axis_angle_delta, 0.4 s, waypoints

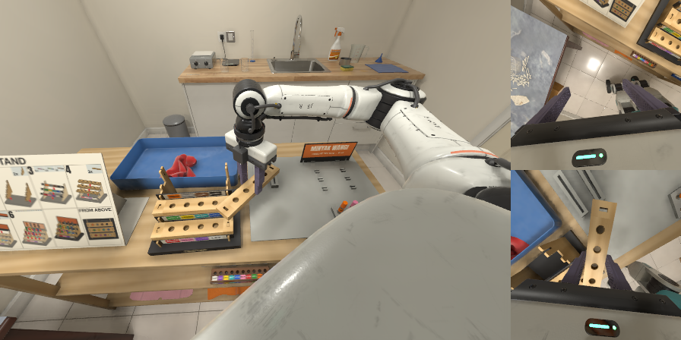R 409 -240 166, 0 0 -100, -97 -22 0, 47. L 380 330 324, 0 0 -100, 0 -100 0, 128. Base. Head -37 45. Camera 134 -49 563, 56 -43 -71, -60 -80 0

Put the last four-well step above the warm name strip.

right position: 6.9 9.7 2.3; rotation: 0.00 0.00 -1.00 28.0; gripper: 3.7
left position: 0.0 0.0 0.0; rotation: -0.99 0.13 0.07 0.1
base: 0.0 0.0 0.0
